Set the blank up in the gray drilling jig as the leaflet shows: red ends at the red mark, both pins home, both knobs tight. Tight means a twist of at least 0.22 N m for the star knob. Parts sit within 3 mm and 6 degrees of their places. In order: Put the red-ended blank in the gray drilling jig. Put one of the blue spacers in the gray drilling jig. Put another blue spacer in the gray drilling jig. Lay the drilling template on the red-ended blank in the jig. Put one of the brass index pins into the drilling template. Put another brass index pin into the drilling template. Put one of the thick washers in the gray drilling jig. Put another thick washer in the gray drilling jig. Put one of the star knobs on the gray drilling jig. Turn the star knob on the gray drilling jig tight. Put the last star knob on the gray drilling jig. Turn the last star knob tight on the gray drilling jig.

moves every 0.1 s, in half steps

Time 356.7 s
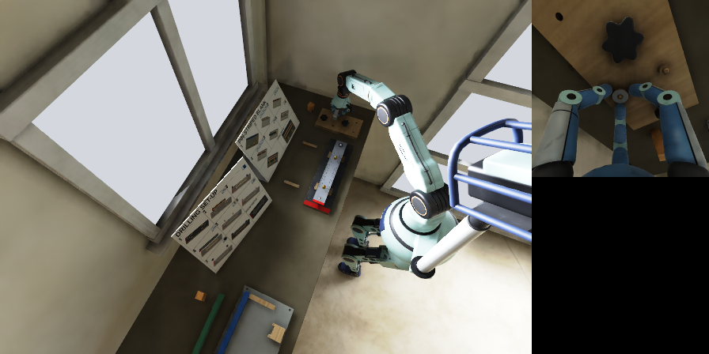C562 R592799509499600500400499497027t500479647i519511646m481510647e620707432

Rt500505500i496497500m505498500
Rt500505500i496497500m505498500
Rt500505500i496497500m505497500
Rt500502498i497498498m503498498
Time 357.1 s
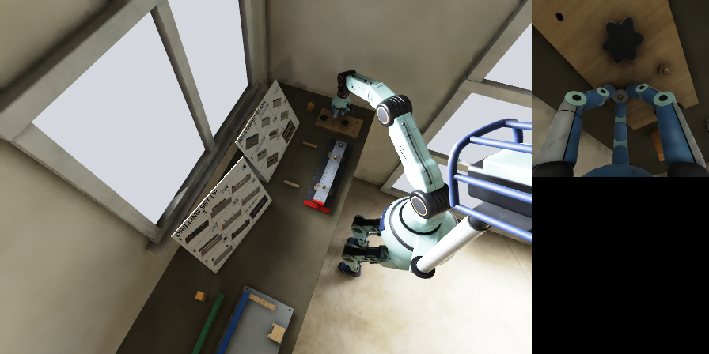C562 R592799509499600500400499497020t500483647i516509647m485509648e620707432

Rt500505497i493496496m507495496
Rt500509495i489494493m511493493
Ri490494495
hold
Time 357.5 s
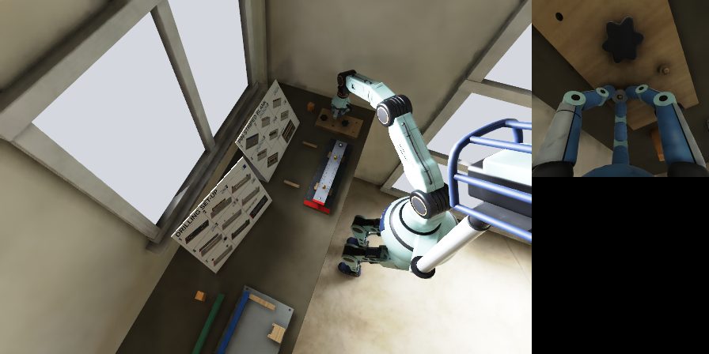C562 R592799509499600500400499497017t500482646i514509645m486509646e620707432

Ri492493496m509494495
Rm508494496
hold
hold
